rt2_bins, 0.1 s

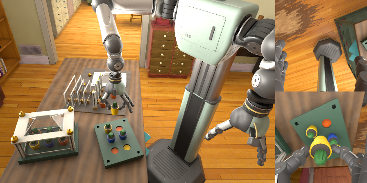R 504 -139 186, 8 9 -99, -77 64 -1, 35, tips 0 -28 145, 23 87 141, 0 25 147, -23 78 145. L 449 383 377, -1 0 -100, 40 -92 0, 126, tips 0 76 145, 23 -74 147, 0 -74 147, -23 -74 147. Base. Camera 931 440 847, -56 -56 -61, -74 67 6

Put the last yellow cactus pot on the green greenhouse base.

0 132 145 123 125 132 128 213 128 128 128 128 128 128 128 128 128 128 128 128 128 128 128 128 128 128 0 128 128 128 128 128 128 128 128 128 128 128 128 128 128 128
